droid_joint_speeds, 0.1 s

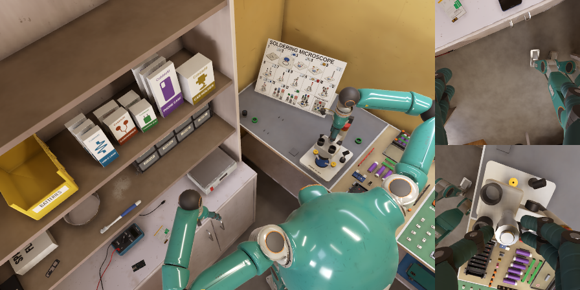R joints 98 80 -68 119 -71 93 -73, 382 -234 231, -1 2 -100, 71 -70 -2, 32, tips 0 -25 145, 12 24 147, -12 24 147. L joints 116 131 -97 138 -73 93 -61, 223 421 204, 0 0 -100, 0 -100 0, 126, tips 0 75 145, 12 -74 147, -12 -74 147. Torso joints 478. Base. Camera -198 390 1350, 54 -11 -84, -33 -94 -9

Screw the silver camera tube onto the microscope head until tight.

[0.02, -0.04, 0.01, 0.01, -0.03, 0.04, -2.11, 0.75, 0.000, 0.000, 0.000, 0.000, 0.000, 0.000, 0.000, 0.000, 0.000, 0.01, 0.01, 0.01, -0.01, 0.00, 0.01, -0.01, 0.00, 0.000, 0.000, 0.000, 0.000, 0.000, 0.000, 0.000, 0.000, 0.000, -0.002, 0.000, 0.000, 0.00]
